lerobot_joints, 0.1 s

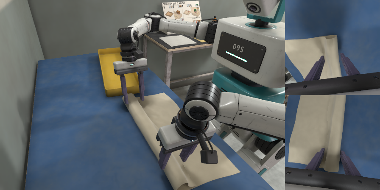R joints 96 42 -91 92 -76 81 -39, 500 -145 47, 1 26 -97, 100 -2 0, 60. L joints 97 47 -93 91 -74 82 -47, 505 192 47, 0 -26 -97, 100 -1 1, 60. Torso joints 253. Base. Camera 726 496 507, -32 -78 -54, -93 38 0
{"right_j1.pos": 95.9, "right_j2.pos": 41.7, "right_j3.pos": -91.2, "right_j4.pos": 92.5, "right_j5.pos": -76.2, "right_j6.pos": 80.7, "right_j7.pos": -38.6, "right_grip.pos": 47, "left_j1.pos": 97.2, "left_j2.pos": 46.6, "left_j3.pos": -92.9, "left_j4.pos": 90.9, "left_j5.pos": -74.4, "left_j6.pos": 81.7, "left_j7.pos": -47.2, "left_grip.pos": 47, "t1.pos": 252.5, "forward.pos": 0.0, "left.pos": 0.0, "turn_left.pos": 0.0}

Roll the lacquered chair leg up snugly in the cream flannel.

{"right_j1.pos": 94.6, "right_j2.pos": 41.8, "right_j3.pos": -91.6, "right_j4.pos": 92.8, "right_j5.pos": -77.4, "right_j6.pos": 79.2, "right_j7.pos": -38.8, "right_grip.pos": 47, "left_j1.pos": 95.8, "left_j2.pos": 46.5, "left_j3.pos": -93.4, "left_j4.pos": 90.9, "left_j5.pos": -75.3, "left_j6.pos": 80.4, "left_j7.pos": -47.4, "left_grip.pos": 47, "t1.pos": 252.6, "forward.pos": 0.1, "left.pos": 0.0, "turn_left.pos": 0.0}
